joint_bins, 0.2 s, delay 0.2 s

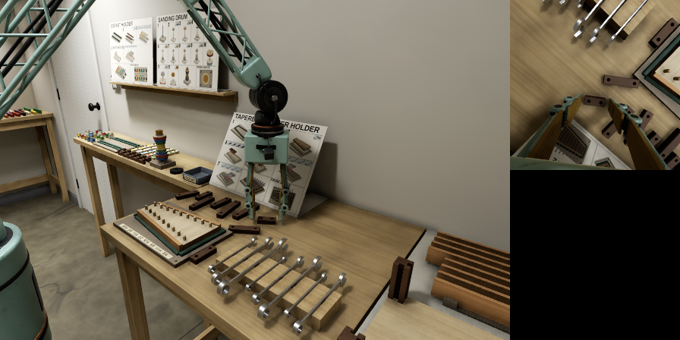R joints 31 38 106 0 37 -66, 670 -392 39, 0 0 -100, -56 83 0, 71. Torso joints 86. Base. Camera 12 -930 481, 70 62 -34, 66 -75 -1

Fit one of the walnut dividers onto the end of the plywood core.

128 128 128 128 128 128 103 128 128 128 128
